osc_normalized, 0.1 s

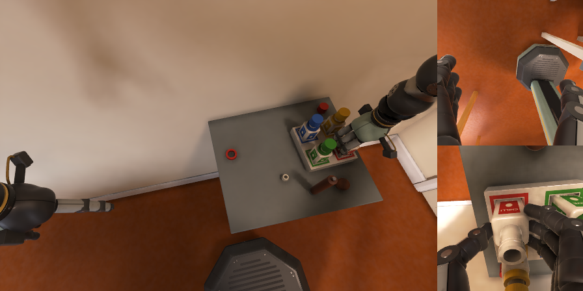R 482 -366 89, 1 3 -100, -1 100 3, 40, tips 0 -28 145, 23 26 146, 0 29 147, -23 25 146. L 411 380 278, 0 0 -100, 0 -100 0, 126, tips 0 76 145, 23 -74 147, 0 -74 147, -23 -74 147. Base. Camera 295 65 707, 41 -4 -91, -22 -97 -6

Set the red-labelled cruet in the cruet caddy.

[0.000, 0.000, 0.000, 0.000, 0.000, 0.000, 0.60, 0.000, -0.019, 0.006, 0.000, 0.000, 0.000, 0.000, 0.019, 0.006, 0.000, 0.008, 0.010, 0.000, 0.000, 0.000, 0.000, 0.000, 0.000, -1.00, 0.000, 0.000, 0.000, 0.000, 0.000, 0.000, 0.000, 0.000, 0.000, 0.000, 0.000, 0.000, 0.000, 0.000, 0.000]
